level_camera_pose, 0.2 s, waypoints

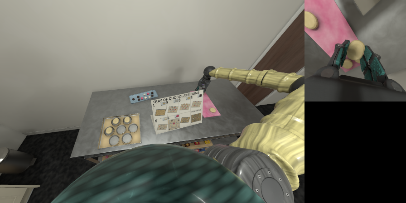R 447 703 694, 0 100 -1, -76 0 65, 42. Base. Head -20 50. Camera 1627, -1 77 64, 100 1 0
R612676423500600499424500565042 B500500500 E500500

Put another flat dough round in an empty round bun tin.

R600676434499600500419499559042 E501500
